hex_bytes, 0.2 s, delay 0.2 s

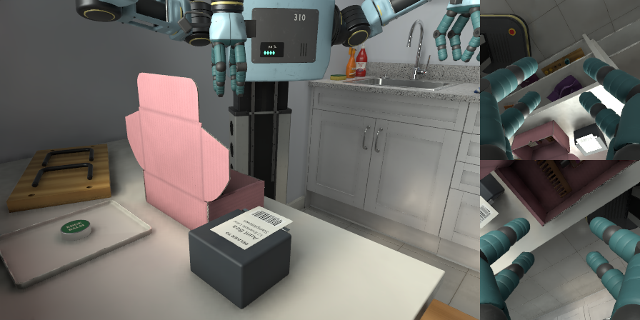R -24 79 661, 0 100 0, -16 -1 99, 52, tips 19 -34 131, 19 34 131, -19 34 131, -19 -34 131. L 454 17 705, 0 100 0, 24 0 -97, 39, tips 19 28 131, 19 -28 131, -19 -28 131, -19 28 131. Base. Camera 348, 0 33 94, 100 0 0

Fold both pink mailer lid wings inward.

800800800800800800887800800800800800800800800800800800800800800800800800800A5680080080080080080080080080080080080080988F755
